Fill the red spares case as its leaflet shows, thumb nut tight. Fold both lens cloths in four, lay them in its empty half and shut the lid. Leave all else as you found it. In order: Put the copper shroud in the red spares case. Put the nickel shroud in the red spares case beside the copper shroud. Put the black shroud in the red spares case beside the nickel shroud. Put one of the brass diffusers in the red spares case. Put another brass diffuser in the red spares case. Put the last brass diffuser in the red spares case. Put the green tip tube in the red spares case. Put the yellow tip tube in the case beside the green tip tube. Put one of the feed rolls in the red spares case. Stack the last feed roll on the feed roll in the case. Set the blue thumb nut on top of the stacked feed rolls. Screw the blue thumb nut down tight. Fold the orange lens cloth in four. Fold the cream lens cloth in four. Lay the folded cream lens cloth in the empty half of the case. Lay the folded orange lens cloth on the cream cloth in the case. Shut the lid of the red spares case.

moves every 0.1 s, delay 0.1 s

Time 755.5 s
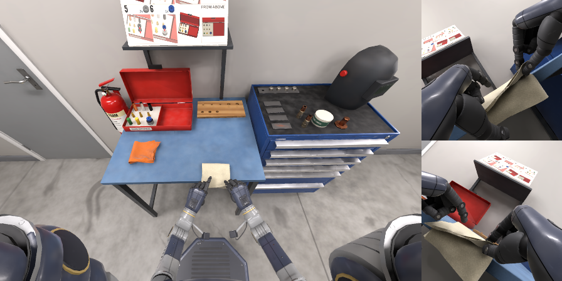C552 R517676318459550577476413544000t515538625i516553626m506544567r490542559l478541554e560628209 L495683317538550578478587455054t515501624i515406625m507456574r490460566l478461559e467627214 E500552

L500500505
L500500505
L500500505
L500500505
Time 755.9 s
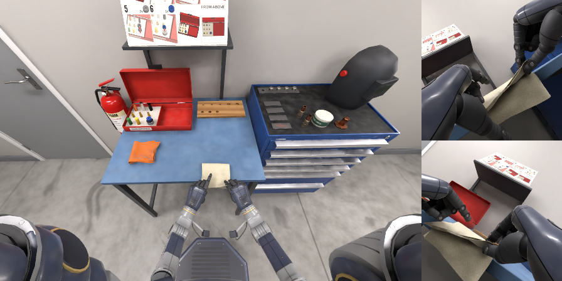C552 R517676318459550577476413544000t515538625i516553626m506544567r490542559l478541554e560628209 L495683319538550578478587455066t514508624i515398625m507456574r490460566l478461559e467628215 E500552

L500500505
L500500505
L500500505
L500500505
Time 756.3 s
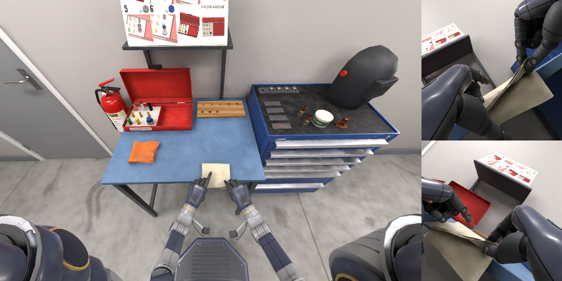C552 R517676318459550577476413544000t515538625i516553626m506544567r490542559l478541554e560628209 L495683322538550578478587455066t514508624i515398625m507456574r490460566l478461559e466629217 E500552

L500500505
L500500505
L499499505
L500499505e502501504
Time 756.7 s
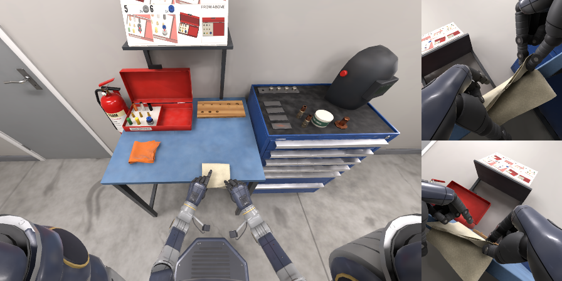C552 R517676318459550577476413544000t515538625i516553626m506544567r490542559l478541554e560628209 L495683324538550578478587455066t514508624i515399625m507456574r490460566l478461559e465629219 E500552

L500499505e503501505
L500499504e501501505
L499499504e500502505
L499500505e500502505
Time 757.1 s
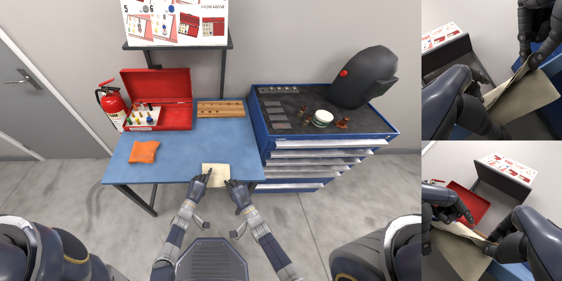C552 R517676318459550576476413544000t515538625i516553626m506544567r490542559l478541554e560628209 L495683327538550578478587455066t514508624i515399625m507456574r490460566l478461559e465630221 E500552

L500500505e500502505
L500499505e500502505
L499499505e499502505
L499499505t500497500i500502500e499501505
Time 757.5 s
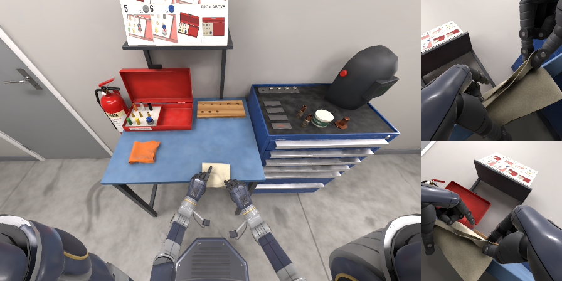C552 R517676318459550577476413544000t515538625i516553626m506544567r490542559l478541554e560628209 L495683329538550578478587455066t514508624i515399625m507456574r490460566l478461559e465630222 E500552

L499499502t501495501i501506501m500500499r500500499e500501502
L499498499t500498500i500501500m499500500r500500499e501500499
L500497497i500499500r499500500e502499498
L500497497t500499500i500501500r500500501e502499498
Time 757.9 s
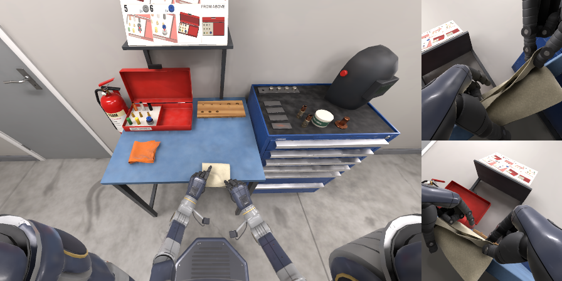C552 R517676318459550576476413544000t515538625i516553626m506544567r490542559l478541554e560628209 L495682330538550578478587455060t515505625i515402625m506456574r490460566l478461559e465630223 E500552

L500498496t500497501i500505501r500499500
L499498495t500498500i500502500m501500500r501500500
L500497494t500497500i500502500r500500499
L500497493t500493501i500506501m500500497r500500498l501500498
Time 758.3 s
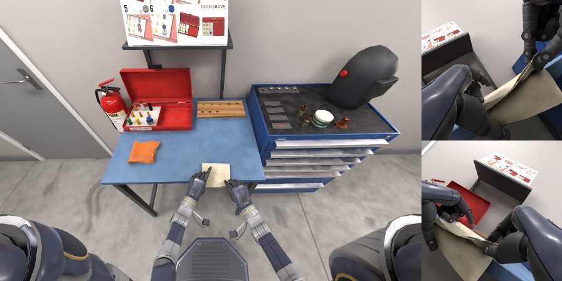C552 R517676318459550577476413544000t515538625i516553626m506544567r490542559l478541554e560628209 L494681329538550578478587455057t515502625i515404626m506456574r490460566l478461559e466630222 E500552

L500498493t500497500i500503500m499500500r499500500l501500500
L499498494t500502500i500499500m500500501r500500501
L499498494t500499500i500502500m500500501r500500501l500500501
L499498494t500503499i500498499m500500501
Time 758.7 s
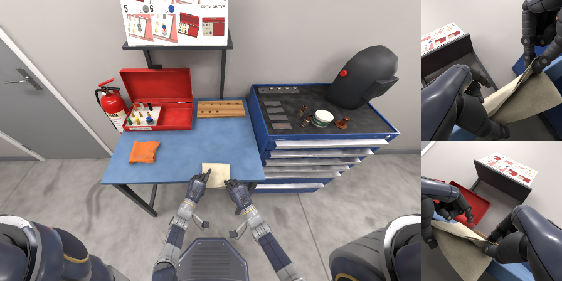C552 R517676318459550577476413544000t515538625i516553626m506544567r490542559l478541554e560628209 L494681326538550578478587455054t515500625i515407626m506456574r490460566l479461559e468629219 E500552

L499498494t500497500i500504500m500500499r500500499l500500499
L499497494t500498499i500502499m500500501r500500501l500501500
L499497494i500504500l500500501
L500498494t500498500i500503500r500500501l500500501
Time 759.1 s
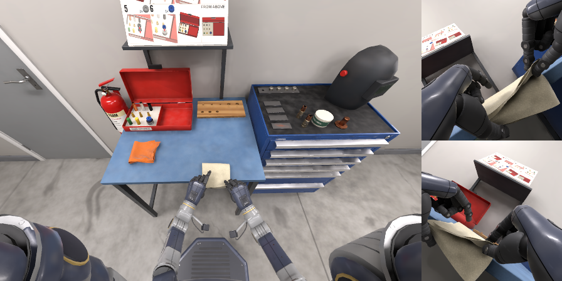C552 R517676318459550576476413544000t515538625i516553626m506544567r490542559l478541554e560628209 L494680324538550578478587455049t515498625i515411625m506456574r490460566l479461559e469628217 E500552

L499498495t500493500i500505500
L499497496t500490500m500500499
L499497497t500491500i500504500
L499498497t500497500i500505500
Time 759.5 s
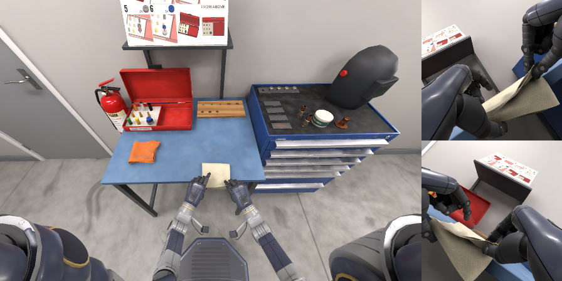C552 R517676318459550577476413544000t515538625i516553626m506544567r490542559l478541554e560628209 L494679322538550578478587455038t515489625i515416625m506456574r490460567l478461560e470626215 E500552

L499498497t500501500i500501500
L499498497t500496500i500505500m500500499r500500498l501500499
L499498497t500501500i500501500m500500501r500500499l501500500
Lt500496500i500506500m500500499l500500499
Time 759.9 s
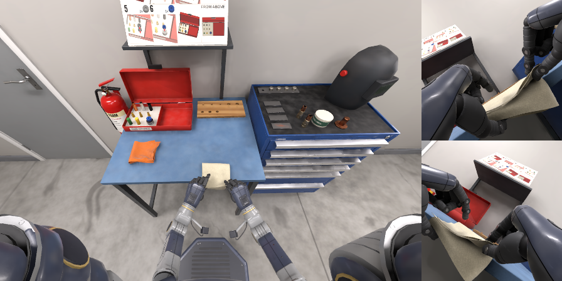C552 R517676318459550577476413544000t515538625i516553626m506544567r490542559l478541554e560628209 L494678321538550578478587455034t515487625i515420626m506456574r490460566l479461559e471626214 E500552

Lt500500499i500499500m500500501r500500501l500500501
Lt500499500i500499500
Lt500501500
Lt500497500i500503500
L500499498i500504500m500500499r500500499l500500499
L500499496i500502500m501500500r500500499
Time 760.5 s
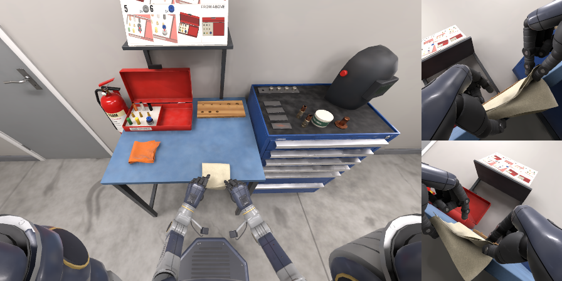C552 R517676318459550577476413544000t515538625i516553626m506544567r490542559l478541554e560628209 L494678321538550578478587455031t515485624i515422626m506456575r490460566l479461560e471626214 E500552

L500499495t500496500i500504500m500500499
L499499494t500499500i500501500m500500501
L499499494r500500501
L499499495i500499500
